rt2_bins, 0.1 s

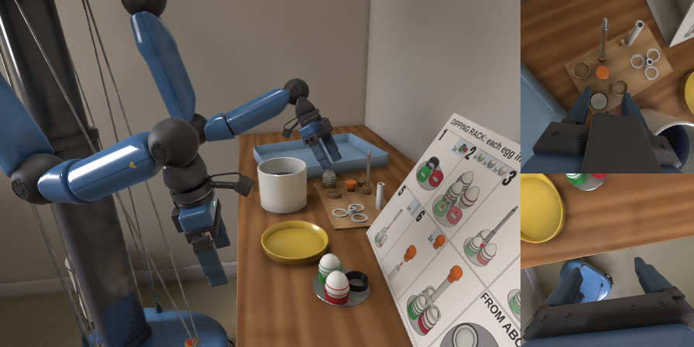R 533 -13 97, 13 14 -98, 69 -73 -1, 94. L 459 494 99, 50 3 -86, 7 -100 1, 56. Base. Camera 934 -320 463, -63 67 -39, 75 66 -7

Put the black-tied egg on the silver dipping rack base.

0 128 128 128 128 128 128 0 126 130 127 128 129 129 103 128 128 128
